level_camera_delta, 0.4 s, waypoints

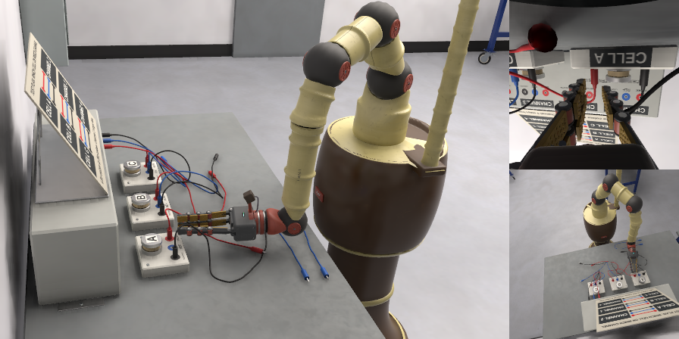R -112 847 1232, -99 7 -11, 11 2 -99, 24. Base. Camera 1736, 4 48 88, 100 -8 0

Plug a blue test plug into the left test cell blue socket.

R555410505479534469506 B500500500
